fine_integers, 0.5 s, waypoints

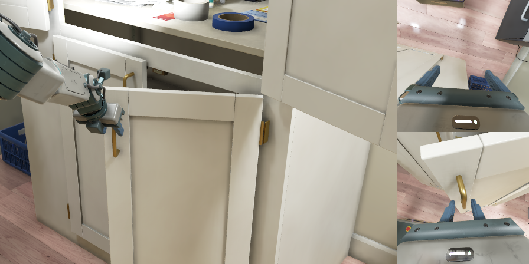R 405 -475 813, 64 13 -76, 23 -97 4, 38. L 599 239 737, 0 0 -100, 0 100 0, 110. Camera -563 -1242 1406, 79 42 -44, 48 -88 3
40511,-47467,81290,-28767,-3609,-10799,3792,59931,23938,73659,-2,-31393,-37,11000

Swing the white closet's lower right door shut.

36295,-43833,83199,-32705,-4299,-10257,7792,59932,23958,73662,-3,-31402,-24,11000
